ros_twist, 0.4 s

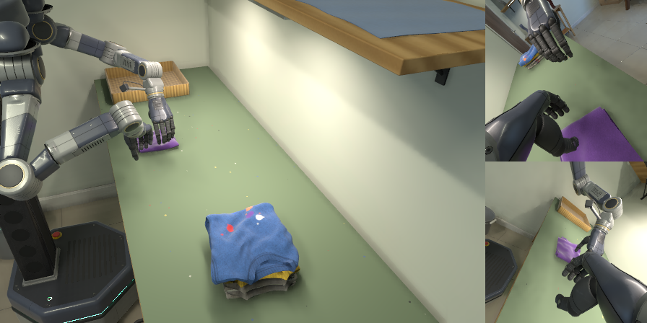R 342 -220 889, 3 10 -99, 21 97 11, 36, tips 14 21 124, 21 73 126, 4 73 125, -12 73 121, -28 75 109. L 429 -55 839, 0 4 -100, -8 100 4, 50, tips 15 -14 125, 21 -79 126, 4 -79 126, -13 -80 121, -28 -82 109. Base. Camera 336 -1324 1563, 26 79 -56, 95 -30 1

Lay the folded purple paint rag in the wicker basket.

right_twist: {linear: {x: 0.001, y: 0.002, z: -0.001}, angular: {x: 0.00, y: 0.00, z: 0.00}}
right_gripper: {position: 0.036}
right_thumb: {thumb_x: 0.000, thumb_y: 0.000, thumb_z: 0.000}
right_index: {index_x: 0.000, index_y: 0.000, index_z: 0.000}
right_middle: {middle_x: 0.000, middle_y: 0.000, middle_z: 0.000}
right_ring: {ring_x: 0.000, ring_y: 0.000, ring_z: 0.000}
right_little: {little_x: 0.000, little_y: 0.000, little_z: 0.000}
left_twist: {linear: {x: -0.002, y: 0.000, z: -0.006}, angular: {x: 0.00, y: 0.00, z: 0.00}}
left_gripper: {position: 0.050}
left_thumb: {thumb_x: 0.001, thumb_y: -0.005, thumb_z: 0.000}
left_index: {index_x: 0.000, index_y: 0.003, index_z: 0.000}
left_middle: {middle_x: 0.000, middle_y: 0.000, middle_z: 0.000}
left_ring: {ring_x: 0.000, ring_y: 0.004, ring_z: 0.000}
left_little: {little_x: -0.001, little_y: 0.004, little_z: -0.002}
cmd_vel: {linear: {x: 0.000, y: 0.000}, angular: {z: 0.000}}
